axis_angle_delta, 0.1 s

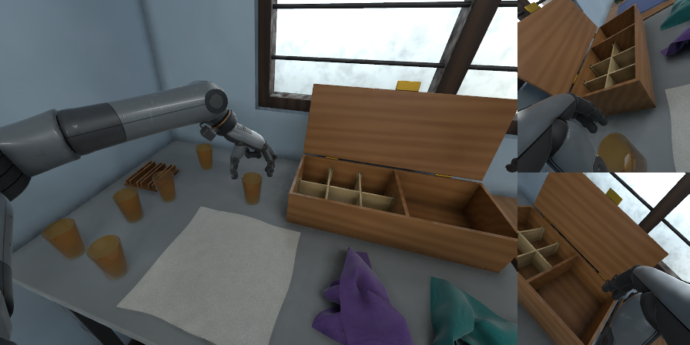R 529 -320 227, -1 0 -100, 99 17 -1, 96, tips 17 -13 122, 29 106 123, 6 107 125, -18 107 121. L 608 193 99, 0 1 -100, -51 86 1, 76, tips 17 -2 124, 28 -94 125, 6 -94 125, -13 -40 66. Base. Head 17 34. Camera 135 26 440, 79 24 -56, 30 -96 0

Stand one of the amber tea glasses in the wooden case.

right position: 0.0 0.0 0.0
left position: -0.1 0.0 -1.3; rotation: -0.01 -0.66 0.75 0.1; gripper: 7.8; thumb: 0.0 0.3 0.0; index: 0.0 -0.1 -0.1; middle: 0.0 0.0 0.0; ring: 0.0 0.0 0.0
base: 0.0 0.0 0.0
